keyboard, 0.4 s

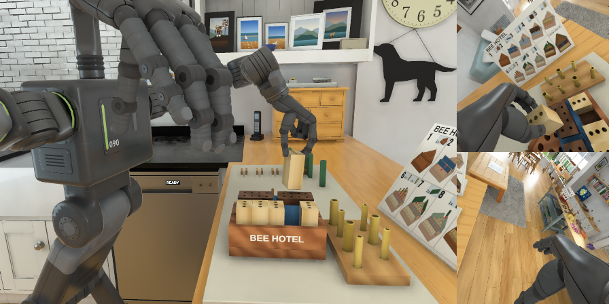R -55 39 266, 0 100 0, 84 0 -54, 96, tips 15 -12 123, 21 106 124, 4 106 125, -13 107 122, -28 104 102. L 162 175 741, -9 100 0, -99 -9 -6, 30, tips 18 -22 126, 21 -67 127, 4 -66 128, -10 -40 67, -21 -39 60. Base. Camera 404, -1 23 97, 100 2 0

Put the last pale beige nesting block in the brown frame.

L> a14 f2 s71 e10 j1 x15
